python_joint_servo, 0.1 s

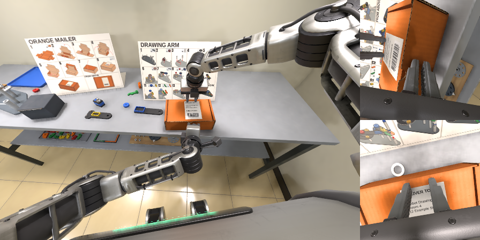R joints 99 22 -123 80 91 -56 66, 555 -131 86, 24 -3 -97, -12 -99 0, 30. L joints 27 4 -79 99 -28 -73 -16, 410 -116 47, 84 -28 -48, -48 6 -88, 6. Torso joints 426. Base. Head -8 52. Camera 113 -10 493, 62 -9 -78, -14 -99 0
right.servo_j([1.735, 0.377, -2.154, 1.393, 1.589, -0.978, 1.153])
right.gripper.move(0.030)
left.servo_j([0.478, 0.073, -1.378, 1.731, -0.488, -1.270, -0.282])
left.gripper.move(0.006)
torso.move(0.426)
base.move(0.000, 0.000, 0.000)
head.move(-0.139, 0.902)

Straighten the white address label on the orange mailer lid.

right.servo_j([1.734, 0.394, -2.154, 1.440, 1.595, -0.989, 1.172])
left.servo_j([0.478, 0.072, -1.377, 1.729, -0.487, -1.270, -0.283])
left.gripper.move(0.008)
